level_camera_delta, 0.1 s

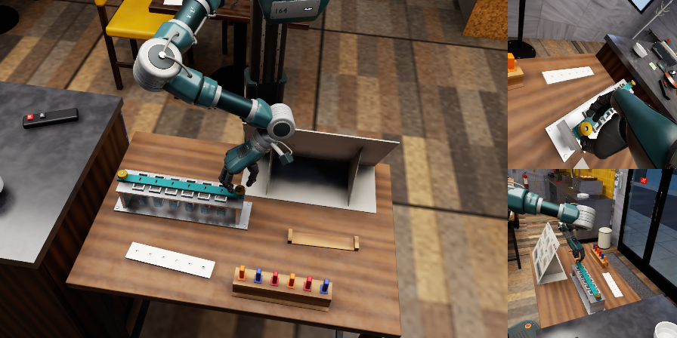R -2 955 775, 0 100 0, -95 0 -31, 33, tips 15 22 124, 24 71 125, 6 70 125, -10 40 66, -21 39 60. Base. Camera 1099, 3 75 66, 100 -4 0

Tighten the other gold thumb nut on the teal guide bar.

R500514501500500500486t500509500i500495500m500495500r500500500l500500500 B500500500
